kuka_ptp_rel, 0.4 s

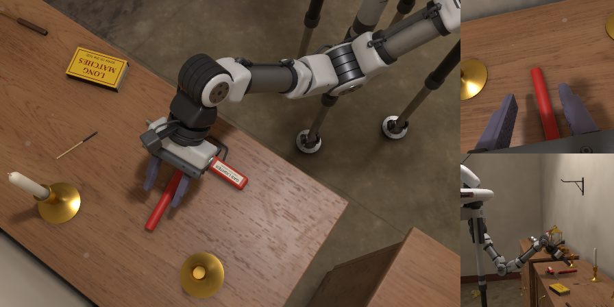R joints 91 38 -14 94 33 -91 157, 445 -636 69, 53 -46 -71, -66 -75 0, 48. Torso joints 599. Camera 651 -545 859, -31 4 -95, 17 99 -1

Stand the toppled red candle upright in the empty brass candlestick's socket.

PTP_REL {A1 -0.03, A2 -0.27, A3 -1.23, A4 -6.14, A5 1.95, A6 4.95, A7 -4.91}
